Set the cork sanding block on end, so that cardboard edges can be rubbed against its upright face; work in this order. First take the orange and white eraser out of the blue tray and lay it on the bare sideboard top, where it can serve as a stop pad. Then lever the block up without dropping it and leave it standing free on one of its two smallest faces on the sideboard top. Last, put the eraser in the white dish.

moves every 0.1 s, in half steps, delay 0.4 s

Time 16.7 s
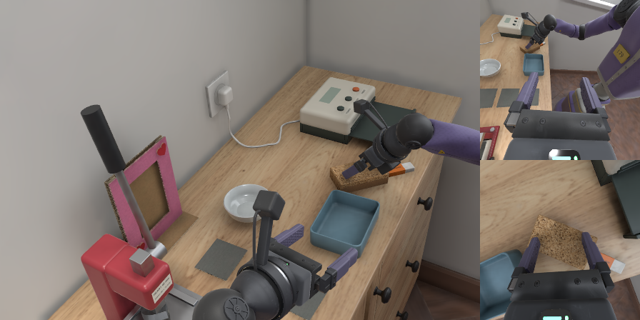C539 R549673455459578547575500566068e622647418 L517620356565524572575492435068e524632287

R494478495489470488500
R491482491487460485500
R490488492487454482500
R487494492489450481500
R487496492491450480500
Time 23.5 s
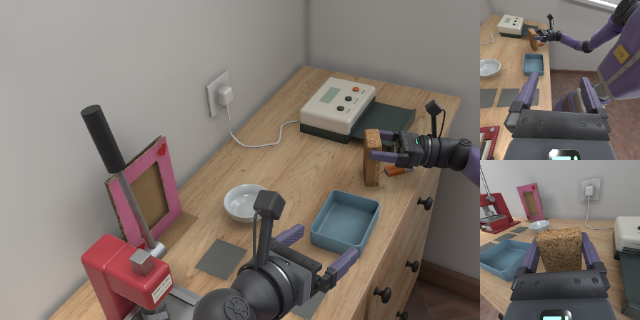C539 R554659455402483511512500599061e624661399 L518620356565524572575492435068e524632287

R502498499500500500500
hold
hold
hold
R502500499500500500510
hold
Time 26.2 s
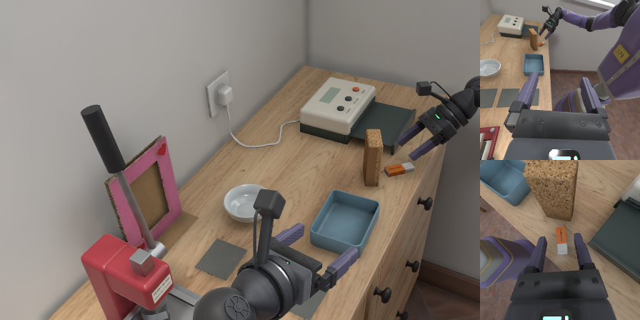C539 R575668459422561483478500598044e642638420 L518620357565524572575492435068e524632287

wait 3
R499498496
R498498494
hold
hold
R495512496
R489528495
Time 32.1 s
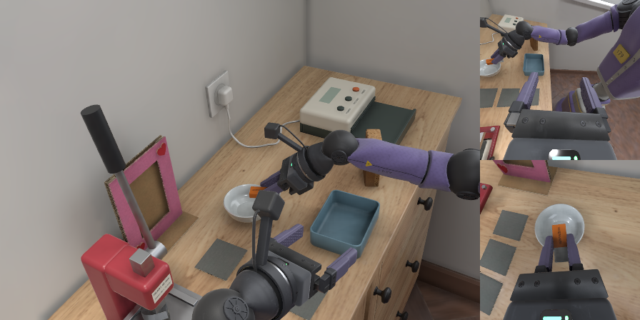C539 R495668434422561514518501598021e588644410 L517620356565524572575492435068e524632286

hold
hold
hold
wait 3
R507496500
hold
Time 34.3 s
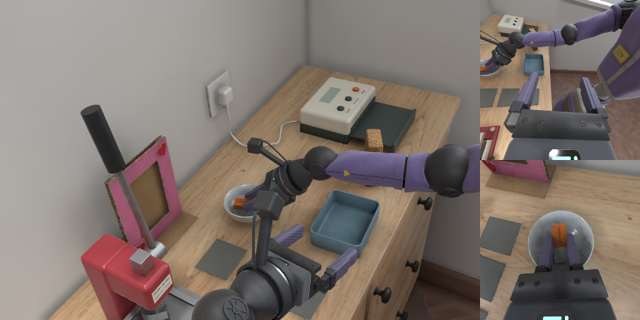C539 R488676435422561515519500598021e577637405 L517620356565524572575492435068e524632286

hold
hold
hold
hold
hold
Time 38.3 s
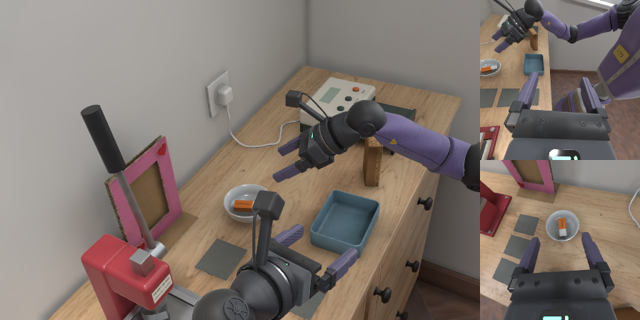C539 R506649431420558515519500598068e594644414 L517620356565524572575492435068e524632286

done
